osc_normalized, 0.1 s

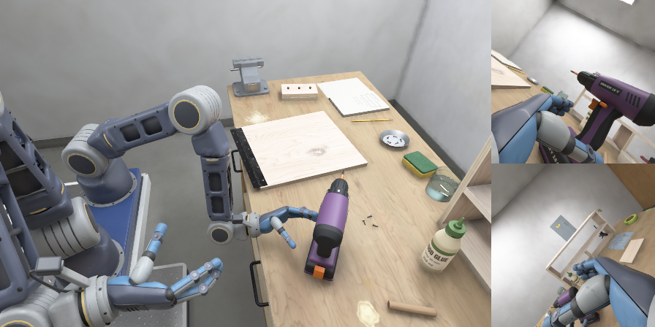R 493 -326 368, 65 75 11, 75 -64 -17, 81, tips 13 -10 103, 18 89 104, 3 90 105, -11 90 102. L 738 -151 109, 67 -74 5, -73 -67 -16, 81, tips 13 10 103, 18 -89 104, 3 -89 105, -11 -90 102. Camera 559 -586 759, 7 73 -68, 99 -14 -4

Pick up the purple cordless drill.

[0.000, 0.000, 0.000, 0.000, 0.000, 0.000, -1.00, 0.000, 0.000, 0.000, 0.000, 0.000, 0.000, 0.000, 0.000, 0.000, 0.000, 0.000, 0.000, 0.062, -0.062, 0.007, 0.000, 0.000, 0.000, -0.92, 0.000, 0.000, 0.000, 0.000, 0.015, 0.001, 0.000, 0.000, 0.000, 0.000, 0.000, 0.000]
